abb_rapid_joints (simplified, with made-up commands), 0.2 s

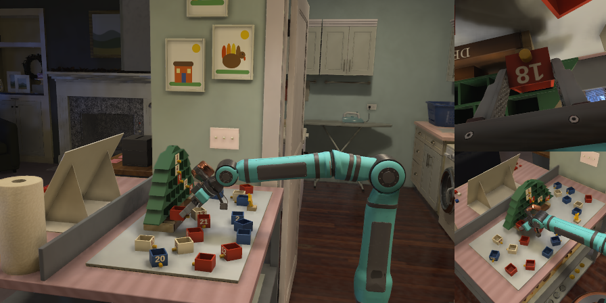R joints -12 -8 105 -6 38 8, 722 131 101, 70 9 -71, -13 99 -1, 50. Base. Camera 71 1577 638, 31 -93 -19, -95 -32 2
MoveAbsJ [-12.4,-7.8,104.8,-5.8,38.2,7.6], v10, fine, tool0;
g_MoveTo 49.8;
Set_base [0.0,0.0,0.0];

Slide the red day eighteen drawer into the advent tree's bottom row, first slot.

MoveAbsJ [-12.5,-7.5,104.6,-6.0,38.1,8.6], v20, fine, tool0;
g_MoveTo 44.1;
Set_base [0.0,0.3,0.0];
